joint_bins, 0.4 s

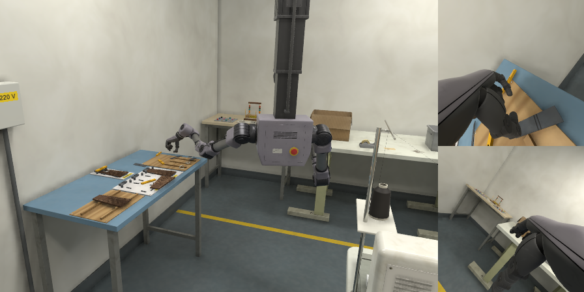R joints 18 10 131 7 -83 7, 548 -300 132, 47 0 -88, 88 0 47, 96, tips 15 -12 123, 26 105 124, 5 106 125, -16 106 122, -40 102 103. L joints 44 39 54 -6 -76 32, 537 726 36, -16 18 -97, -52 -85 -7, 20, tips 15 -22 108, 23 -71 109, 5 -44 75, -11 -40 66, -27 -38 60. Torso joints 318. Base. Camera -1811 281 773, 96 4 -28, 4 -100 1

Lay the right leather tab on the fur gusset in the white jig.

128 128 128 128 128 128 255 128 128 128 128 128 128 128 128 128 128 128 128 128 128 128 122 106 129 82 121 130 54 128 128 128 128 128 128 128 128 128 128 128 128 128 128 128 128 128 128 128
